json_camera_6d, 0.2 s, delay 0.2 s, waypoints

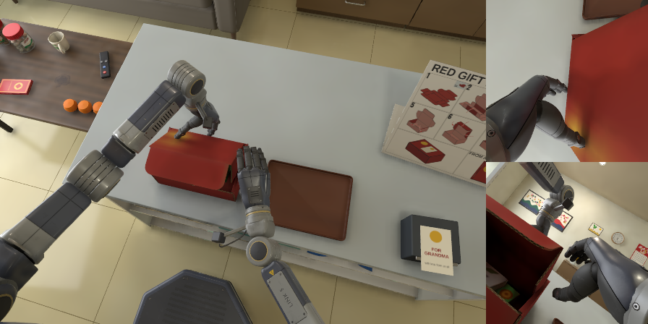R 4 9 870, -8 -49 87, -12 -86 -50, 66, tips 15 5 125, 21 87 126, 4 86 126, -12 87 122, -28 89 109. L -139 -84 966, -49 54 69, -75 15 -65, 96, tips 15 12 123, 21 -96 126, 4 -106 125, -12 -107 122, -28 -104 102. Base. Camera 952, -4 -39 -92
{"right": {"position": [0.004, 0.009, 0.870], "rotation": [-0.990, 0.142, -0.012, -0.117, -0.859, -0.498], "gripper": 0.066, "thumb": [0.015, 0.005, 0.125], "index": [0.021, 0.087, 0.126], "middle": [0.004, 0.086, 0.126], "ring": [-0.012, 0.087, 0.122], "little": [-0.028, 0.089, 0.109]}, "left": {"position": [-0.139, -0.084, 0.966], "rotation": [0.455, 0.827, -0.330, -0.745, 0.151, -0.649], "gripper": 0.096, "thumb": [0.015, 0.012, 0.123], "index": [0.021, -0.096, 0.126], "middle": [0.004, -0.106, 0.125], "ring": [-0.012, -0.107, 0.122], "little": [-0.028, -0.104, 0.102]}, "base": [0.000, 0.000, 0.000]}

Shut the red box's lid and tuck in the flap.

{"right": {"position": [-0.018, 0.026, 0.809], "rotation": [-0.975, 0.219, -0.044, -0.199, -0.941, -0.274], "gripper": 0.065, "thumb": [0.015, 0.007, 0.125], "index": [0.021, 0.087, 0.126], "middle": [0.004, 0.087, 0.126], "ring": [-0.012, 0.088, 0.122], "little": [-0.028, 0.089, 0.109]}, "left": {"position": [-0.139, -0.084, 0.967], "rotation": [0.461, 0.824, -0.330, -0.744, 0.155, -0.650], "gripper": 0.096, "thumb": [0.016, 0.013, 0.123], "index": [0.022, -0.105, 0.124], "middle": [0.004, -0.105, 0.125], "ring": [-0.012, -0.106, 0.122], "little": [-0.028, -0.104, 0.102]}, "base": [0.000, 0.000, 0.000]}
